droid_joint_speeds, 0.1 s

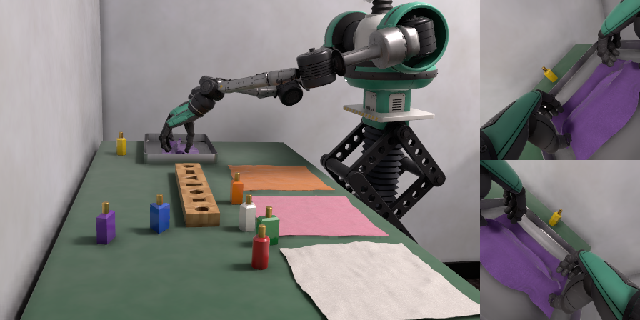R joints 42 21 -24 69 29 -61 7, 648 -217 35, 0 4 -100, 99 13 1, 42, tips 15 18 124, 21 75 126, 4 75 125, -12 76 122, -27 77 109. L joints 76 3 -90 43 57 -42 36, 667 -28 39, 1 -3 -100, -96 29 -2, 42, tips 15 -18 125, 21 -75 125, 4 -76 125, -12 -76 121, -28 -78 109. Torso joints 289. Base. Camera 767 1431 370, -20 -95 -24, -98 19 5

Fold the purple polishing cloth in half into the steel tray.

[-0.09, 0.08, 0.04, 0.29, -0.03, -0.07, 0.08, 0.56, 0.000, 0.000, 0.000, 0.000, 0.000, 0.000, 0.000, 0.000, 0.000, 0.000, 0.000, 0.000, 0.000, 0.000, 0.000, 0.08, 0.18, -0.03, 0.39, -0.17, -0.13, 0.26, 0.56, 0.000, 0.000, 0.000, 0.000, 0.000, 0.000, 0.000, 0.000, 0.000, 0.000, 0.000, 0.000, 0.000, 0.000, 0.000, 0.000, 0.000, 0.000, 0.00]
